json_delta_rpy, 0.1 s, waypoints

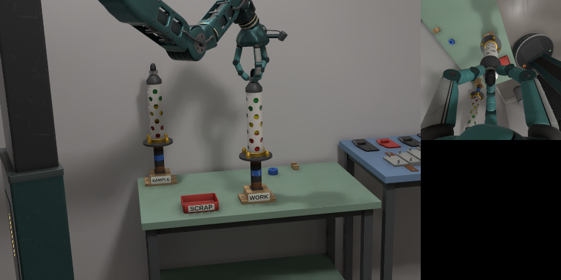R 590 326 397, 0 0 -100, -94 -35 0, 25, tips 0 -21 152, 18 10 152, -18 10 151. Base. Camera -251 -1392 721, 36 90 -26, 92 -38 -4

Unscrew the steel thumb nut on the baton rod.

{"arm": {"position": {"x": -0.3, "y": -0.1, "z": -1.0}, "rotation": {"roll": 0.1, "pitch": 0.2, "yaw": -33.0}, "grip": 0.23, "thumb": {"thumb_x": 0.0, "thumb_y": -3.6, "thumb_z": -0.1}, "index": {"index_x": 3.5, "index_y": 2.1, "index_z": -0.1}, "middle": {"middle_x": -3.4, "middle_y": 2.0, "middle_z": -0.1}}}
